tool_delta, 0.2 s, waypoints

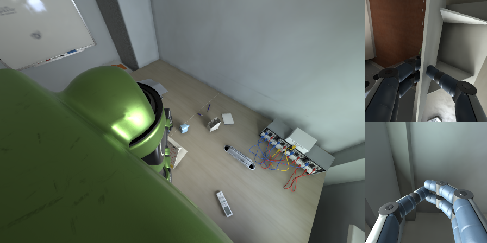R 669 352 -77, 69 -13 71, -70 11 71, 0, tips 0 -3 144, 12 6 146, -12 5 146. L -142 789 403, -32 87 -38, 55 49 68, 0, tips 0 7 144, 12 -7 146, -12 -7 146. Base. Head 50 55. Camera 1824, 0 82 57, 100 0 0

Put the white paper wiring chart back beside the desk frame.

R500500500500500500500t500500500i500498499m500499500 L450493503500499500501t500480489i500517491m500516492 B500500500 E499500
